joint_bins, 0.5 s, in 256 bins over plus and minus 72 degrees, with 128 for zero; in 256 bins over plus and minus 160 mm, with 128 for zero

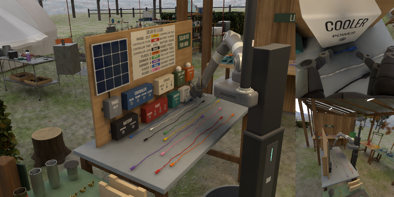R joints 41 72 27 98 26 -34 38, 734 -208 33, 66 -17 -73, -4 -98 19, 70, tips 0 -48 175, 30 123 159, 0 46 177, -30 123 159. Torso joints 898. Base. Camera -923 1364 851, 78 -53 -33, -57 -82 -4

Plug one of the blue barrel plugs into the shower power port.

138 126 130 143 121 118 133 117 128 128 128 128 128 128 128 128 128 128 128 128 128 128 128 128
